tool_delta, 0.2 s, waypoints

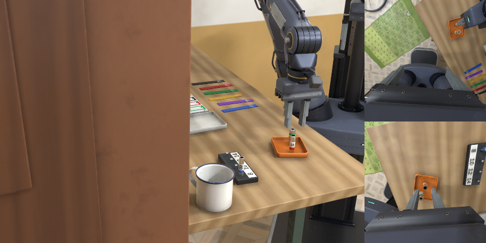R 302 558 1214, -1 100 0, -96 -1 -27, 32. L 503 386 1331, 0 100 0, -95 0 30, 110. Camera 653, 0 42 91, 100 0 0

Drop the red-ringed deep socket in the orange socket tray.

R501500472500500500500 L500500500500500500500
